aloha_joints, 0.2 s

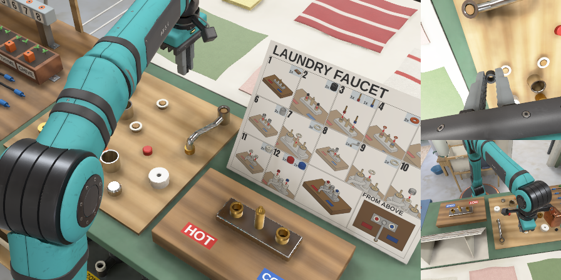R joints -12 15 78 0 86 -70, 801 159 144, 1 0 -100, -99 14 0, 15. Camera 4 -327 873, 61 32 -72, 47 -88 0
[-0.211, 0.268, 1.364, 0.003, 1.498, -1.223, 0.14]

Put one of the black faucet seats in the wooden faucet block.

[-0.157, 0.171, 1.474, 0.001, 1.491, -1.277, 0.06]
